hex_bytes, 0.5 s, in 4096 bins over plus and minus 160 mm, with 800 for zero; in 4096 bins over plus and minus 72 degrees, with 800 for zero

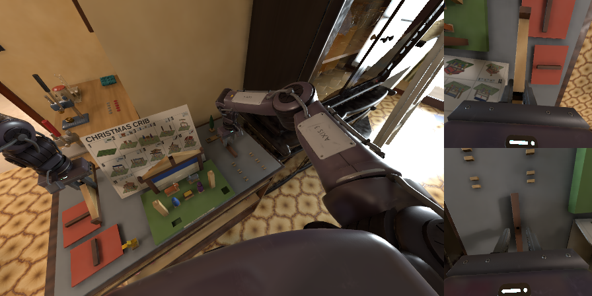R 37 610 538, 0 100 0, -84 0 -54, 34. L -481 503 231, 0 100 0, -84 0 -55, 18. Base. Head -18 50. Camera 675, 0 77 63, 100 0 0

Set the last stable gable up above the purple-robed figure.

800800800800800800B15A826B024B8007FE8DEFF2800800800800800
